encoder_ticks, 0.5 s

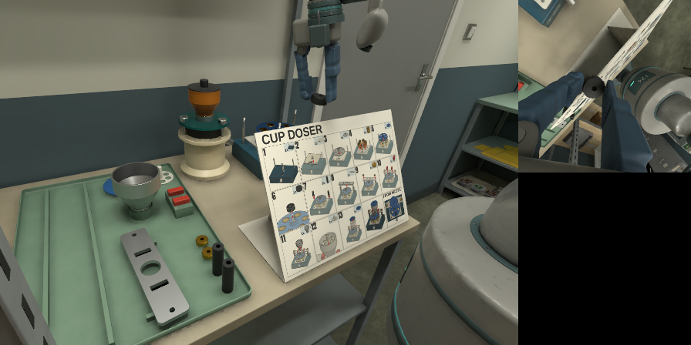R joints -17 12 113 -6 67 -96, 424 97 324, -16 -15 -97, -88 -43 21, 34. Torso joints 255. Base. Camera -3 557 483, 70 -50 -50, -54 -84 8
1851,2183,3335,1978,2806,952,34,255,0,0,2048

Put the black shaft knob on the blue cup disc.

1923,2357,3136,1907,2791,718,25,255,0,0,2048
